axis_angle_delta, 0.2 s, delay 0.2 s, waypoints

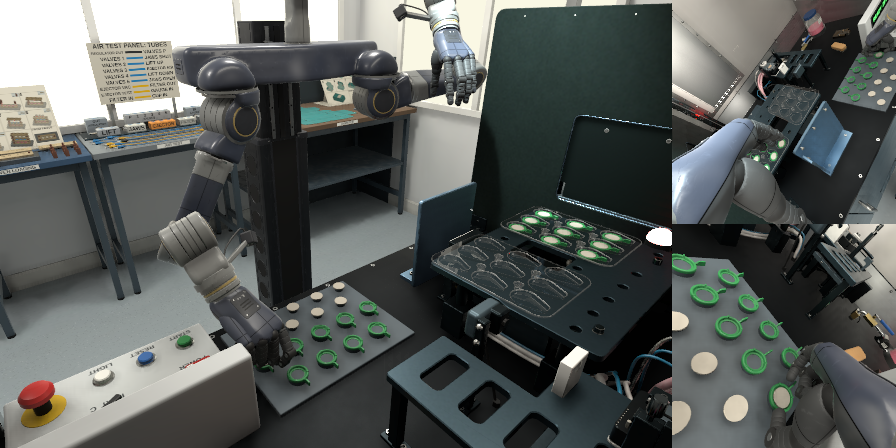R 457 -355 819, 0 0 -100, 92 39 0, 22, tips 17 21 107, 17 73 107, 6 44 71, -10 40 61, -22 40 56. L 310 211 1175, 0 0 -100, -89 47 0, 96, tips 15 12 123, 21 -106 124, 4 -106 125, -13 -107 122, -28 -104 102. Base. Camera 937 -563 1323, -72 54 -44, 60 80 0

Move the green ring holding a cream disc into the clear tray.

right position: 0.0 0.1 -0.4; rotation: -0.11 -0.06 -0.99 0.4; gripper: 2.3; thumb: 0.0 0.0 0.0; index: 0.0 0.0 0.0; middle: 0.0 0.0 0.2; ring: 0.0 0.0 0.1; little: 0.0 0.0 0.2
left position: 0.0 0.0 0.0; rotation: -0.43 0.74 0.51 0.2
base: 0.0 0.0 0.0
